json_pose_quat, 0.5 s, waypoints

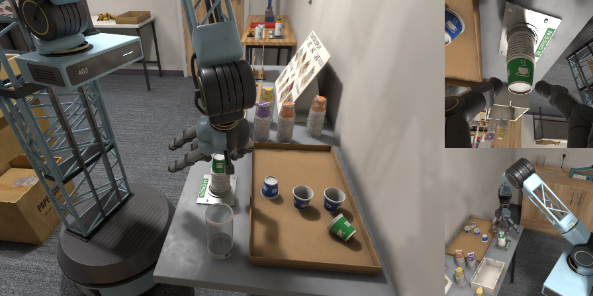R 659 -111 972, -25 43 -87, -87 -50 0, 46, tips 0 -35 176, 30 122 159, 0 34 178, -30 121 160. Base. Camera 896 -613 1387, -34 74 -58, 91 41 -2
{"arm": {"position": [0.659, -0.111, 0.972], "rotation": [0.128, -0.835, 0.486, 0.223], "gripper": 0.046, "thumb": [0.000, -0.035, 0.176], "index": [0.030, 0.122, 0.159], "middle": [0.000, 0.034, 0.178], "ring": [-0.030, 0.121, 0.160]}, "base": [0.000, 0.000, 0.000]}

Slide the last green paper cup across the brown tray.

{"arm": {"position": [0.751, -0.120, 1.006], "rotation": [0.078, -0.898, 0.413, 0.128], "gripper": 0.053, "thumb": [0.000, -0.039, 0.176], "index": [0.030, 0.125, 0.157], "middle": [0.000, 0.037, 0.178], "ring": [-0.030, 0.124, 0.157]}}
